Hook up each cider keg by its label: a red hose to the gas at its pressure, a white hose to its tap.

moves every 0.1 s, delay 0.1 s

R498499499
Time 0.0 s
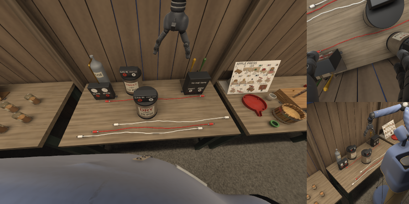C554 R525574389500600500405500532152t500408677i515590678m485590678e604464315 E519554

R498498499
R499494499e500497502
R499488499e500491502
R498483499e500486502
R498480499e500483502
R498476499e499480501
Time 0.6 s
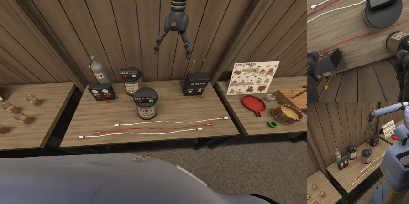C554 R525574388500600500405500532152t500408677i515590678m485590678e604464314 E519554

R499473500e499478500
R499473499e499479501
R499476499e500480502
R498478499e500480502
R498478500e499480502
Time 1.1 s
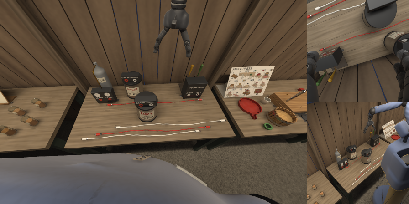C554 R525572388500600500405500532152t500408677i515590678m485590678e604463314 E519554

R498477499e499481502
R498478499e500481502
R498478499e500481502
R499479499e500481502
R499478499e500481502
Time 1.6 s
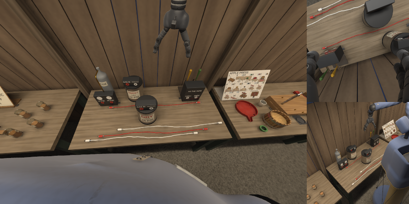C554 R525572388500600500405500532152t500408677i515590678m485590678e604463314 E519554

R498478499e500481502
R498478499e500481502
R498478499e500481502
R498478499e500481502
R498478499e500481502
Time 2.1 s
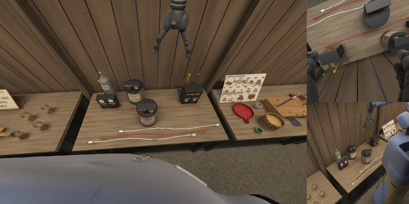C554 R525572388500600500405500532152t500408677i515590678m485590678e604462314 E519554

R498478499e500481502
R498478499e500481502
R498478499e500481502
R499478499e500481502
R499479499e500481502
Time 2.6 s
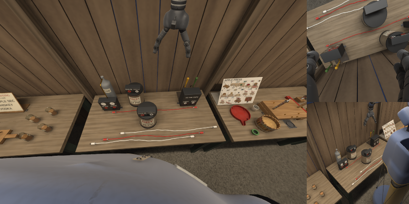C554 R524572388500600500405500532152t500408677i515590678m485590678e604464314 E519554

R498483499e500483504
R498488499e500488504
R498493500e500495503
hold
R498498499
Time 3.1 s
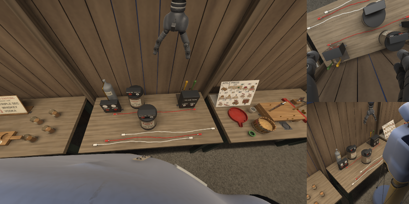C554 R525574389500600500405500532152t500408677i515590678m485590678e604464315 E519554

hold
hold
hold
B499503503
B495512512
B489524525
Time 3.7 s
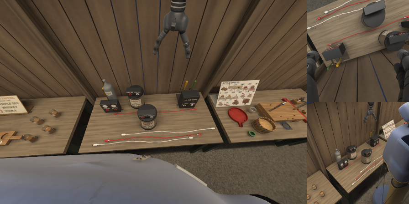C554 R524574388500600500405500532152t500408677i515590678m485590678e603464315 E519554

B483536536
B479545546
B475552553
B473556558
B472559561
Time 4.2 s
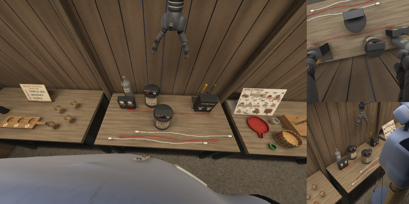C554 R523574388500600500405500532152t500408677i515590678m485590678e597464316 E519554

B473557559
B474553555
B477547549
B482538540
B488527528
